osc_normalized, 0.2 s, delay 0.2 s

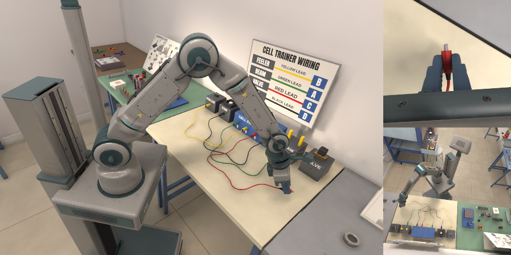R 647 86 930, 42 -5 -91, -12 -99 0, 12. Base. Camera 383 -471 1555, -13 80 -59, 98 18 4

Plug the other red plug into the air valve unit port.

[0.091, 0.124, 0.010, -0.011, 0.006, 0.217, 1.00, 0.000, 0.000, 0.000]
